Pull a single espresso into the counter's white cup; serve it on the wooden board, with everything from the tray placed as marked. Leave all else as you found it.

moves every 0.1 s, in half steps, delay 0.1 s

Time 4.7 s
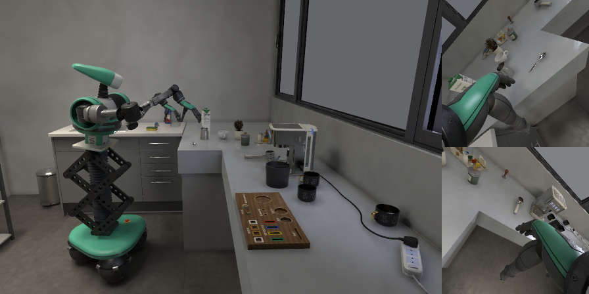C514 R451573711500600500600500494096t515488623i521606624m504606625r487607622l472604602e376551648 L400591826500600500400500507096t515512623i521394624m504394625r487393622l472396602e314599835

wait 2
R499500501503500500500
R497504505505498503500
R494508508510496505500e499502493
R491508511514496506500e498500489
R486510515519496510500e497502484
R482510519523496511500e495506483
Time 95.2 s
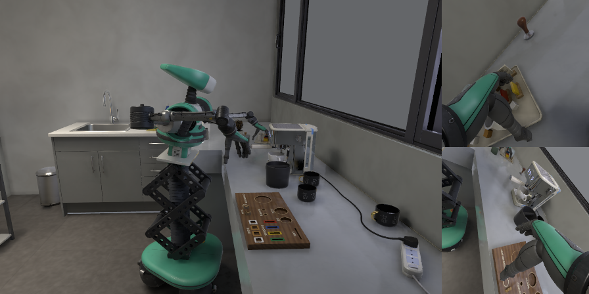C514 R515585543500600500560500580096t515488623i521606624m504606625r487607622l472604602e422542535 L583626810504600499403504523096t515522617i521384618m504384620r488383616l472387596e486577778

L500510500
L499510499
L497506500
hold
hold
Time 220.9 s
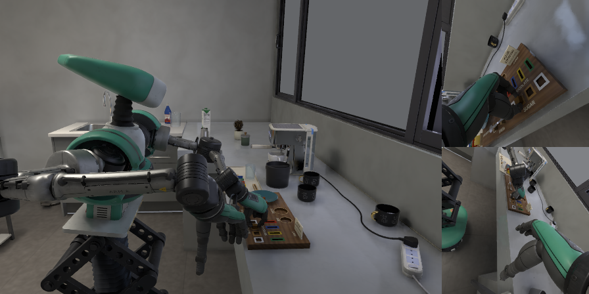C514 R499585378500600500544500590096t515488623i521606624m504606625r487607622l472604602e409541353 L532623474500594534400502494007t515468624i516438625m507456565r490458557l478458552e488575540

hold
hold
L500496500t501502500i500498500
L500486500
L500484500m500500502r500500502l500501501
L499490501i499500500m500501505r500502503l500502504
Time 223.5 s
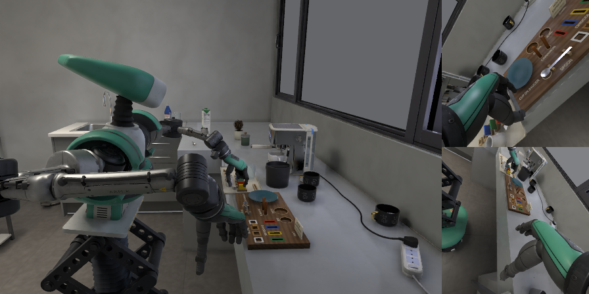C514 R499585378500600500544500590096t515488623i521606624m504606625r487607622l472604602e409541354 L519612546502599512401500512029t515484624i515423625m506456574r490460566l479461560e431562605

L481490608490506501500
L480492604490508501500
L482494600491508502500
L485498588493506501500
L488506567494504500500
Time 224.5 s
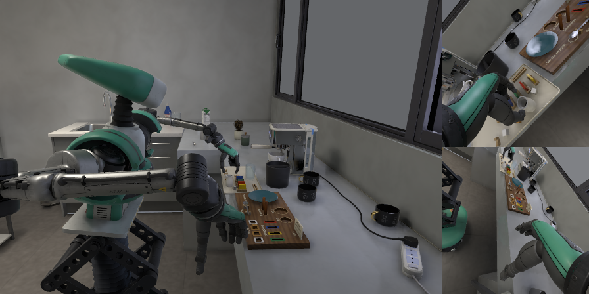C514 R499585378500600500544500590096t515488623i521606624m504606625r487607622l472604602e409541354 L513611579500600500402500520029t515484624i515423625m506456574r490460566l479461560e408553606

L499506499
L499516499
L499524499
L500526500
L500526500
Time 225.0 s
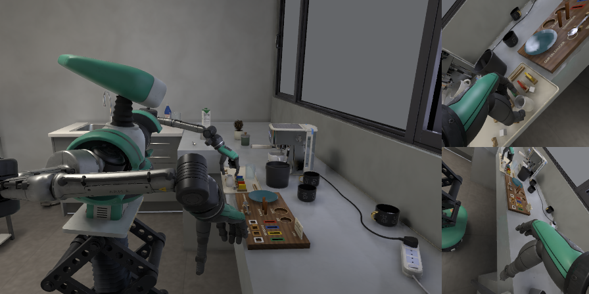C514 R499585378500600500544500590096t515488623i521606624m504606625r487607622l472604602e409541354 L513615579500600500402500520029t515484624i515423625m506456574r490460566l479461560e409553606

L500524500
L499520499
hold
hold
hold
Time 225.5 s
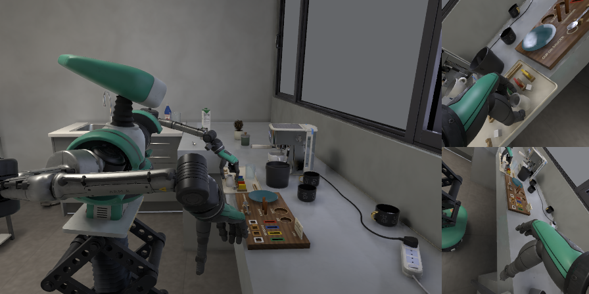C514 R499585378500600500544500590096t515488623i521606624m504606625r487607622l472604602e409541354 L513619579500600500402500520029t515484624i515423625m506456574r490460566l479461560e409554606

Lt500495500i500505500
hold
Li500505500
Lt500497500i500505500
Lt500497500i500505500
Lt500497500i500505500
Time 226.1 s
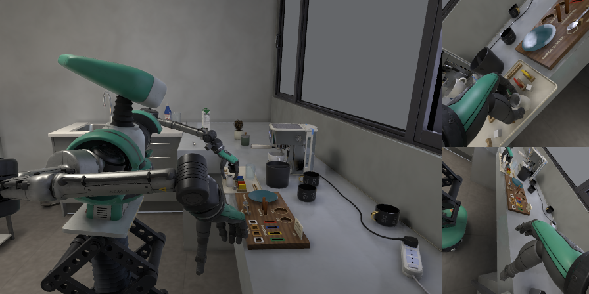C514 R499585378500600500544500590096t515488623i521606624m504606625r487607622l472604602e409541354 L513619579500600500402500520019t515478624i515431625m506456574r490460566l479461560e409554606

Lt500497500i500505500
Lt500497500i500505500
Lt499497500i500505500
Lt500498500i500503499
Lt500493499i501507498m500500498r500500498l500500498
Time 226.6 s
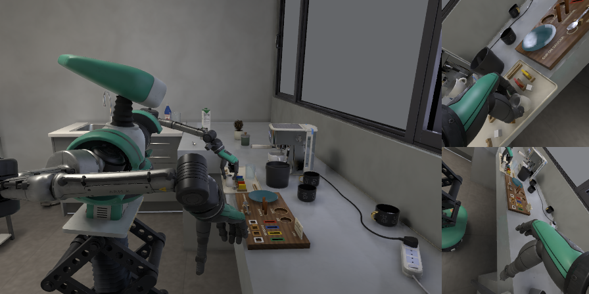C514 R499585378500600500544500590096t515488623i521606624m504606625r487607622l472604602e409541354 L513619579500600500402500520016t515476624i515435626m507456574r490460566l479461560e409554606

Lt501488497i502511496m500500497r500500497
L500494500i501510497m500500497l501500497
L500478500t501488497i501511497m500500497r500500497
L500458500m500500497r500500497l501499497e492502500
L501442499m500500497e492504500
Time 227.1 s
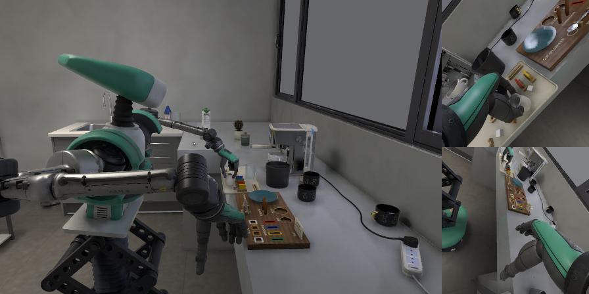C514 R499585378500600500544500590096t515488623i521606624m504606625r487607622l472604602e409541354 L513616579500600500402500520014t515475624i515436625m507456570r490460562l479461556e409553606

L509434486m500500497r500500497l500500498
L523442460500502500500m500500497l500500498
L538456434500506500500m500500497r500499497l500500498
L546472416500508500500
L552482408500508500500m500500497l500499498
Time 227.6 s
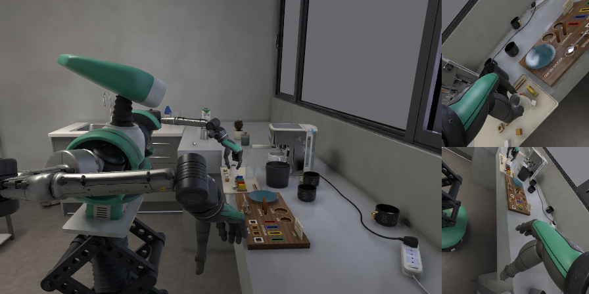C514 R499585378500600500544500590096t515488623i521606624m504606625r487607622l472604602e409541354 L519602567501600500403500523014t515475624i515436625m507456565r491460558l479460553e418556607

L554486404500508500500
L554488404500508500500m500499498r499499499
L554488404500508500500
L554490404500506500500e601512469
L554490404500508500500r500499499l500499499
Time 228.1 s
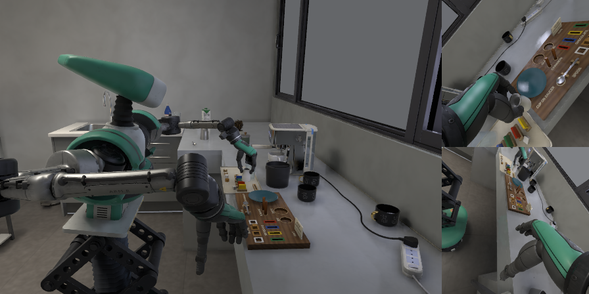C514 R499585378500600500544500590096t515488623i521606624m504606625r487607622l472604602e409541354 L533599542500600500405500530014t515475624i515436625m507455563r490459557l478459551e444562602

L554488404501508499500
L552488402499508499500
L552488402499508499500
L554488404499508499500
L554490404500508497500e576494429
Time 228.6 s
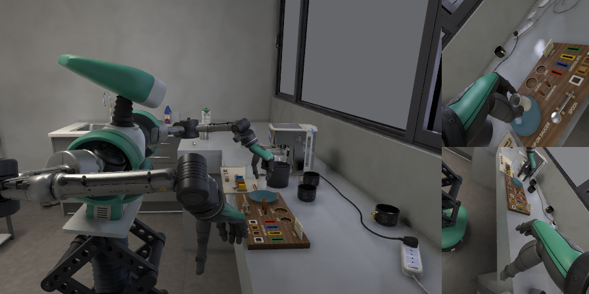C514 R499585378500600500544500590096t515488623i521606624m504606625r487607622l472604602e409541354 L547596517500600500407500537014t515475624i515436625m507455563r490458556l478458551e467564587

L554490404500508497500
L552492405500508500500
L549502411500506500500
L544518423499506499500
L533538441500506497500
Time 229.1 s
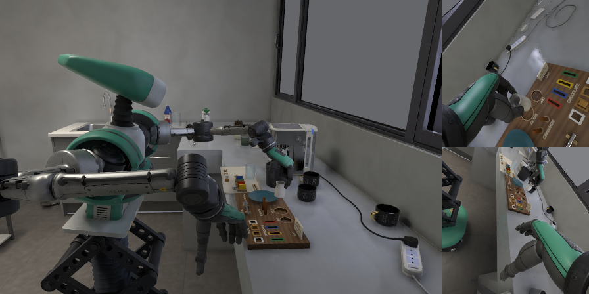C514 R499585378500600500544500590096t515488623i521606624m504606625r487607622l472604602e409541353 L558596495499600500409499542014t515475624i515436625m507455563r490458556l478458551e481563571

L521554463
L509564486e503522489
L501562499e496520501
L500554503
L499534501
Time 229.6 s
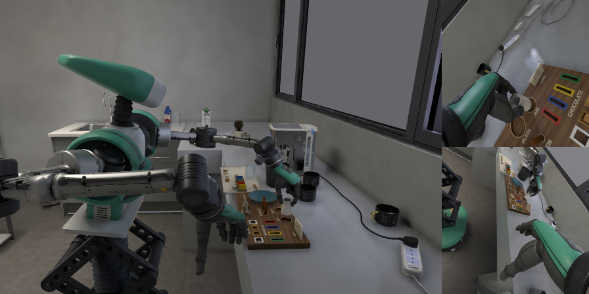C514 R499585378500600500544500590096t515488623i521606624m504606625r487607622l472604602e409541354 L562610489500600500410500544014t515475624i515436625m507455563r490458556l478458551e484567563

L499518501
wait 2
L500498500
hold
L499500499
L500504497499500499500
L500508497
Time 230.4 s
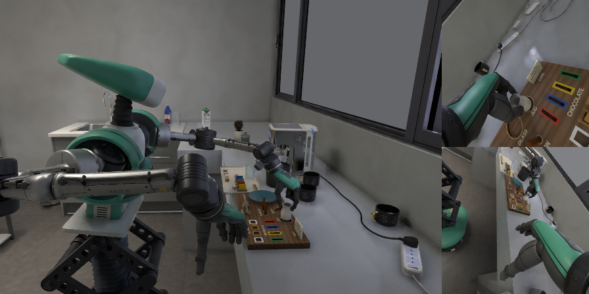C514 R499585378500600500544500590096t515488623i521606624m504606625r487607622l472604602e409541353 L562613489500600500410500544014t515475624i515436625m507455563r490458556l478458551e484570563

L500508500
L500506500
L500506500
L499508499
L499508499
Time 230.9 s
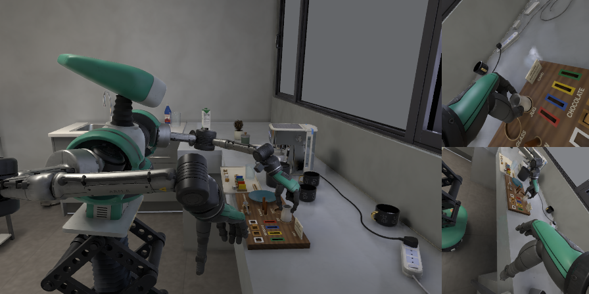C514 R499585378500600500544500590096t515488623i521606624m504606625r487607622l472604602e409541353 L563615488501600500410501544014t515475624i515436625m507455563r490458556l478458551e484570563

L500508500
L500508500
L500508500
hold
hold
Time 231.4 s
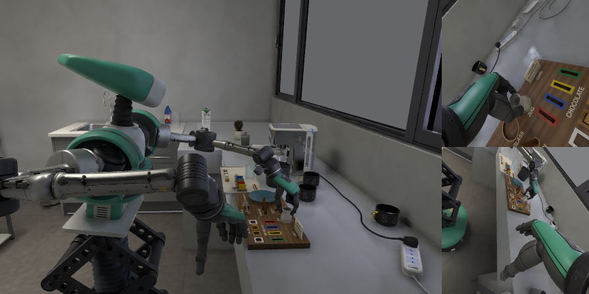C514 R499585378500600500544500590096t515488623i521606624m504606625r487607622l472604602e409541353 L563617488501600500410501544014t515475624i515436625m507455563r490458556l478458551e483572562

Lt500491498i501509497r500499500
L499498501t500497499i501504499
Lt500501500i500499500r500501500
Lt500501500i500499500r500501500
Lt500501500i500498500
Lt500502500i500498500
Lt500505500i500494500m500500501r500500501l500500501
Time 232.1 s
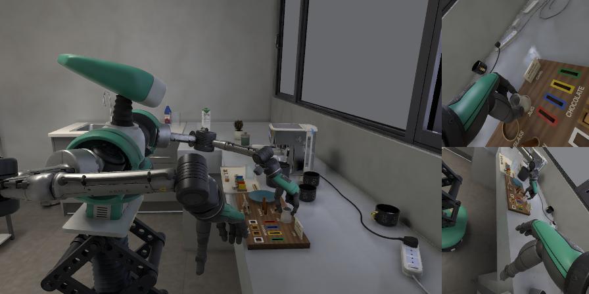C514 R499585378500600500544500590096t515488623i521606624m504606625r487607622l472604602e409541353 L563617488501600500410501544018t515477624i515433625m507455563r490458556l478458550e483571563

L500496500t500510500i500488500m500501505r500500503l501503503
L500482500t500515500i500484500m500501506r500501503l501502505
L500464503t500515500i500484500m499500506r500501507l500501503
L498448515t500509500m499500506l500500505
L492444534500502500500m500500505
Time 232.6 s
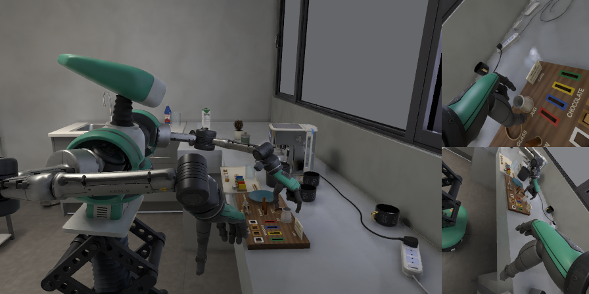C514 R499585378500600500544500590096t515488623i521606624m504606625r487607622l472604602e409541353 L562611489501600500410501544045t515494624i515413625m506456570r490459563l478460555e483569564

L487456563500504500500m500501504r500500502l501501504
L481474590500506500500r500500502l500500502e464488567
L478490608500508500500m500500501l500500501e452494575
L477494612500508500500e445498573
L475496613500508503500e442498568
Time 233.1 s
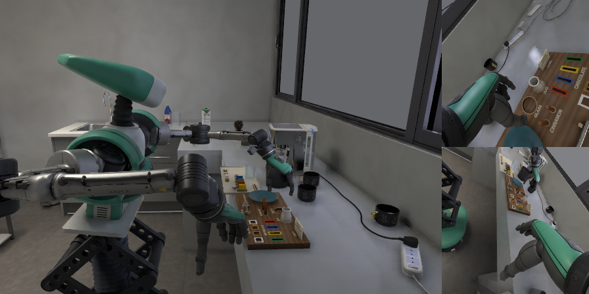C514 R499585378500600500544500590096t515488623i521606624m504606625r487607622l472604602e409541353 L558604512502600500413502549046t515495624i515412625m506456574r490459566l478461559e473567580

L475498613500508503500e440498562
L477496615500508500500e440496556
L477496615500508500500e439496549
L477498615500508503500e445492541
L478496613500508503500
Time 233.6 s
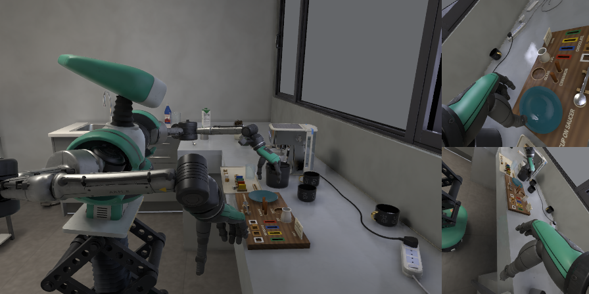C514 R499585378500600500544500590096t515488623i521606624m504606625r487607622l472604602e409541353 L552604541501600500417501555046t515495624i515412625m506456574r490459566l478461559e458566594

L477498612501508501500
L477496612500506500500
L475496613500506500500
L477496615501508501500
L477496615501508501500
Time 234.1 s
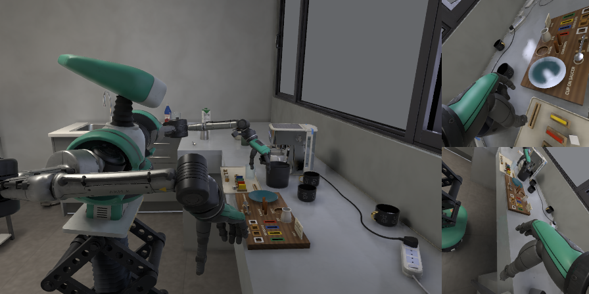C514 R499585378500600500544500590096t515488623i521606624m504606625r487607622l472604602e409541354 L546603570501600500421501561046t515495624i515412625m506456574r490459566l478461559e446564601

L477498612501508501500
L478500608500508500500
L479502599500506500500
L483508580500506500500e496496501
L487514557501504501500e500494500
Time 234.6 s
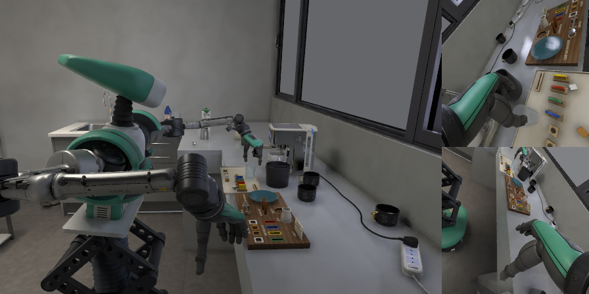C514 R499585378500600500544500590096t515488623i521606624m504606625r487607622l472604602e409541354 L540603596501600499425501566046t515495624i515412625m506456574r490459566l478461559e442564602

L494510529
L498502510
hold
hold
L501512499
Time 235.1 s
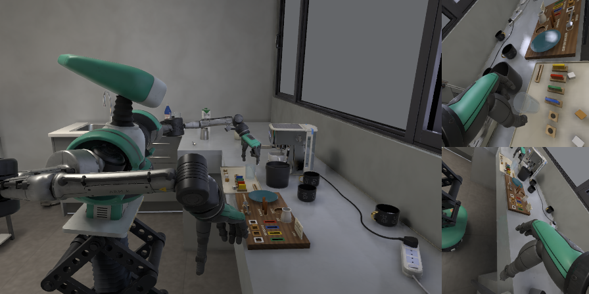C514 R499585378500600500544500590096t515488623i521606624m504606625r487607622l472604602e409541353 L540604600500600499425501566046t515495624i515412625m506456574r490459566l478461559e442563602

L501522499
L500528500
L500526500
L500524500
L500522500
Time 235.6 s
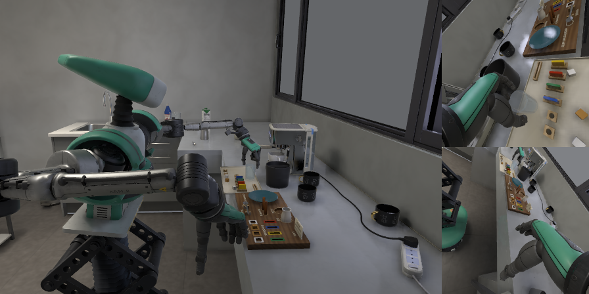C514 R499585378500600500544500590096t515488623i521606624m504606625r487607622l472604602e409541353 L540610600500600500425500566046t515495624i515412625m506456574r490459566l478461559e442565602

L500512500
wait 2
Lt500496500i500503500
Lt500494500i500505500
Li500505500
Lt500495500i500505500
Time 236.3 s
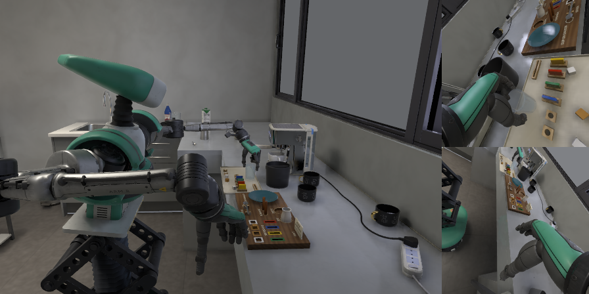C514 R499585378500600500544500590096t515488623i521606624m504606625r487607622l472604602e409541353 L540612600500600499425501566040t515491624i515415625m506456574r490459566l478461559e442565602

Lt500496500i500505500
Lt500496500i500505500
Lt500496500i500505500
Li500505500
Lt500499500i500502500
Lt501493499i501507499m500500498r500500499l501500499
Lt501487499i501512498m500500497r500500497l501500497
Lt501486498i502514498m500500497
L500496500t501484498i502515498m500500497r500500497
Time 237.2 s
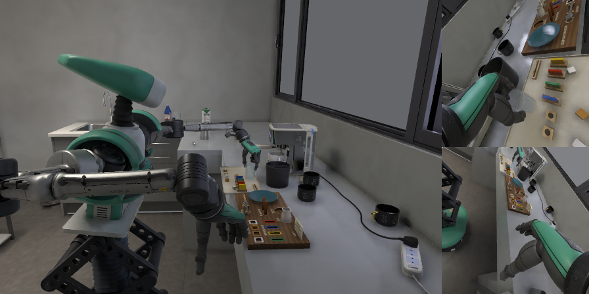C514 R499585378500600500544500590096t515488623i521606624m504606625r487607622l472604602e409541353 L540612600500600500425501566030t515485624i515423625m506456572r490459564l479461557e442565602

L500482500i501515498m500500497r500500497l500500498
L500466497m500500497l500500498
L504450483m500500497r500500497l500499498
L508446461m500500497r500500497l501499498
L517458429
